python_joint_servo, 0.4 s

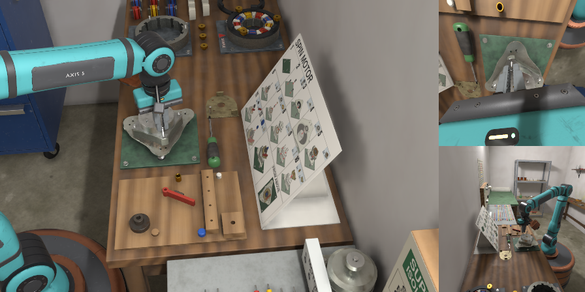R joints -7 -13 118 0 75 -78, 510 57 909, 0 0 -100, -100 8 0, 8. Camera 233 -841 1801, 30 62 -73, 89 -46 -1
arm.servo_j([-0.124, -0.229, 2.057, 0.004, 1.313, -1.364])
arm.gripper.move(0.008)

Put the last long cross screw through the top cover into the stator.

arm.servo_j([-0.124, -0.226, 2.076, 0.003, 1.291, -1.364])
arm.gripper.move(0.000)
